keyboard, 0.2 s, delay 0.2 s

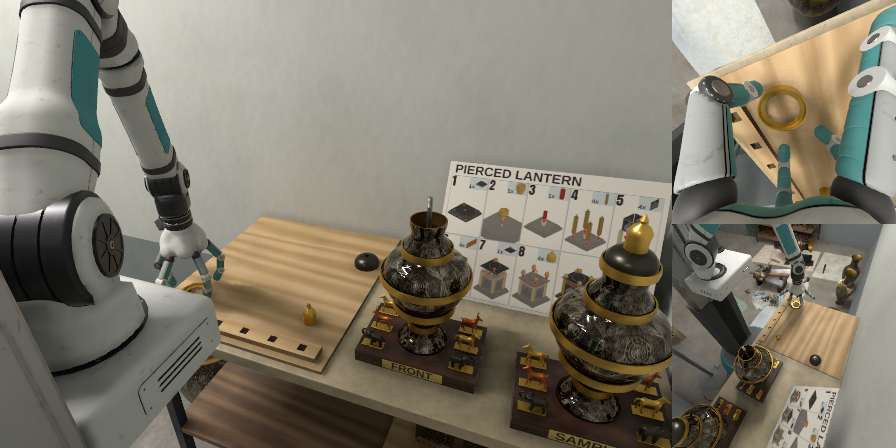R -353 592 835, 1 100 0, 99 -1 -15, 86, tips 0 -51 147, 111 -36 131, 30 41 146, -30 41 146, -112 -37 129. Base. Camera 641, -2 48 88, 100 5 0

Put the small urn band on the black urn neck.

> a2 f14 j1
